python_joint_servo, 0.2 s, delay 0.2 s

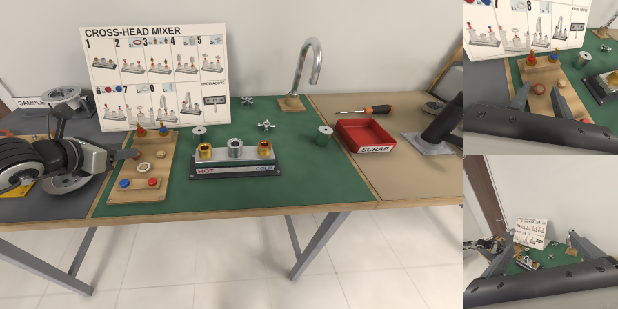R joints 23 51 50 130 -76 84 -5, 335 -317 389, 79 62 -7, 62 -78 11, 110. L joints 33 74 -47 119 -131 32 28, 501 264 56, 75 -35 -56, -42 -91 0, 42. Torso joints 372. Base. Head -1 44. Camera 122 -1 399, 72 -1 -69, -2 -100 0
right.servo_j([0.402, 0.889, 0.878, 2.267, -1.331, 1.473, -0.085])
right.gripper.move(0.110)
left.servo_j([0.574, 1.299, -0.819, 2.074, -2.280, 0.567, 0.488])
left.gripper.move(0.042)
torso.move(0.372)
base.move(0.000, 0.000, 0.000)
head.move(-0.018, 0.767)

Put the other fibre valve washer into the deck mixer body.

left.servo_j([0.573, 1.200, -0.838, 1.992, -2.325, 0.570, 0.460])
